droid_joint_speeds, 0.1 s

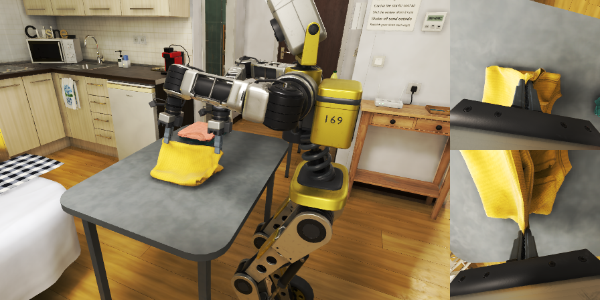R joints 92 23 -103 120 -95 72 -83, 318 -16 115, 0 12 -99, 0 -99 -12, 3. L joints 97 -4 -115 58 -83 71 62, 548 -20 113, 19 10 -98, 1 -99 -10, 4. Torso joints 400. Base. Camera -72 853 545, 35 -84 -41, -92 -39 2

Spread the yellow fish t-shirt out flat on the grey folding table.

[0.11, -0.23, 0.23, -0.17, 0.27, 0.09, 0.02, 1.00, 0.22, 0.31, 0.06, 0.33, 0.05, 0.08, -0.03, 1.00, 0.000, 0.000, 0.000, 0.00]
